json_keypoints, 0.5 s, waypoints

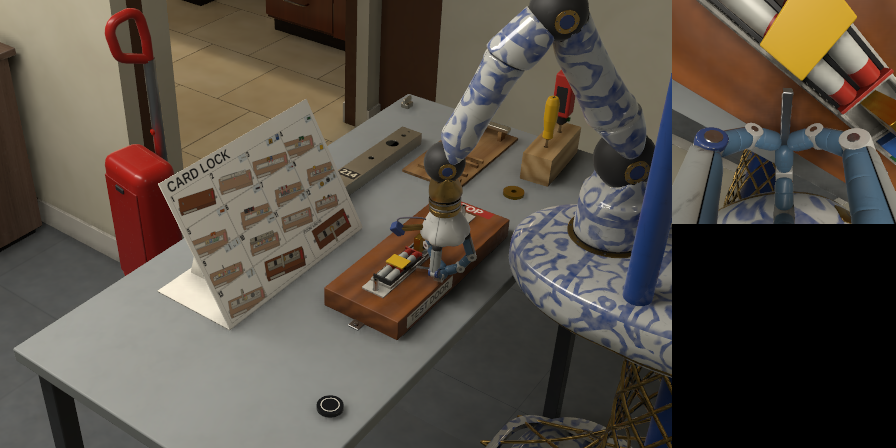R 285 225 45, -6 -5 -100, 16 -99 4, 4, tips 0 -12 132, 10 7 133, -5 3 132. Base. Camera -428 1508 1151, 50 -66 -56, -79 -61 0
{"arm": {"points": [292.5, 230.2, 164.6, 283.4, 236.4, 44.5, 287.1, 213.0, 45.3], "thumb": [0.0, -11.6, 132.2], "index": [9.6, 6.7, 132.5], "middle": [-5.4, 3.4, 131.6]}, "base": [0.0, 0.0, 0.000]}

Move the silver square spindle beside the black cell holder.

{"arm": {"points": [292.9, 229.8, 164.7, 282.7, 242.9, 44.4, 288.5, 206.1, 45.7], "thumb": [0.0, -16.7, 131.9], "index": [15.6, 9.2, 132.2], "middle": [-13.2, 8.1, 132.0]}}
